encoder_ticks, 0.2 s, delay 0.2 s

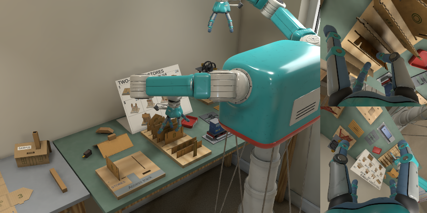R joints 105 46 -57 81 109 -115 -25, 446 -150 538, 0 0 -100, 0 100 0, 126, tips 0 -73 123, 72 0 123, 0 72 123, -72 0 123. L joints 71 44 -91 100 -104 67 72, 418 172 98, 0 0 -100, 100 -3 0, 22, tips 0 17 123, 92 0 112, 0 -18 123, -92 0 112. Torso joints 537. Base. Camera -606 1024 931, 71 -53 -47, -61 -79 -2
3243,2570,1397,2974,3288,735,1768,126,0,-73,123,72,0,123,0,72,123,-72,0,123,2860,2547,1010,3191,864,2814,2869,22,0,17,123,92,0,112,0,-18,123,-92,0,112,537,0,0,2048

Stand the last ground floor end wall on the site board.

3243,2570,1397,2974,3288,735,1769,126,0,-73,123,72,0,123,0,72,123,-72,0,123,2843,2538,1004,3178,847,2797,2863,8,0,10,123,96,0,108,0,-10,123,-96,0,108,537,0,0,2048
